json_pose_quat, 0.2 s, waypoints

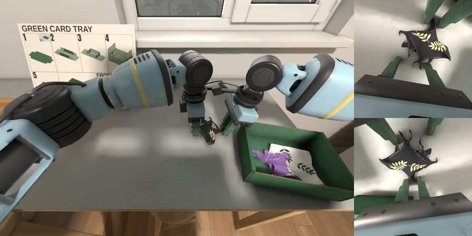R 538 -167 794, -2 19 -98, 100 0 -2, 23. L 558 -63 793, 0 -10 -99, -100 -1 0, 66. Base. Head 0 46. Camera 241 0 1152, 70 0 -72, 0 -100 0
{"right": {"position": [0.538, -0.167, 0.794], "rotation": [0.074, -0.703, -0.704, -0.063], "gripper": 0.023}, "left": {"position": [0.558, -0.063, 0.793], "rotation": [0.036, 0.709, -0.703, 0.036], "gripper": 0.066}, "base": [0.000, 0.000, 0.000], "head": [-0.001, 0.799]}

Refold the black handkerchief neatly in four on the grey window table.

{"right": {"position": [0.536, -0.167, 0.793], "rotation": [0.075, -0.703, -0.705, -0.061], "gripper": 0.016}, "left": {"position": [0.556, -0.063, 0.791], "rotation": [0.039, 0.709, -0.704, 0.037], "gripper": 0.056}, "head": [-0.001, 0.789]}
